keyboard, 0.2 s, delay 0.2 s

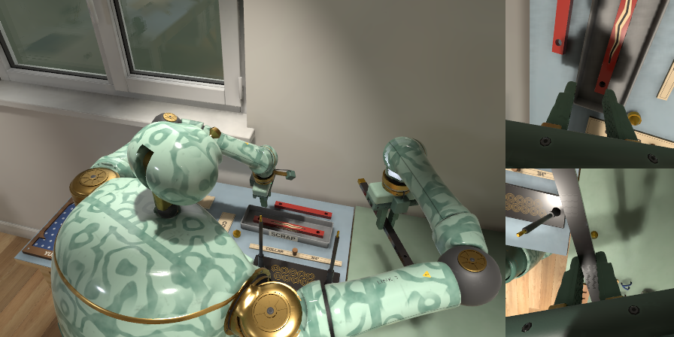R 317 718 655, 0 100 -1, 99 0 16, 17. L 32 917 953, 7 98 21, -29 22 -93, 34. Base. Camera 1032, -1 64 77, 100 1 0

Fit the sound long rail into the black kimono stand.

R> x17 L> a44 w18 z3
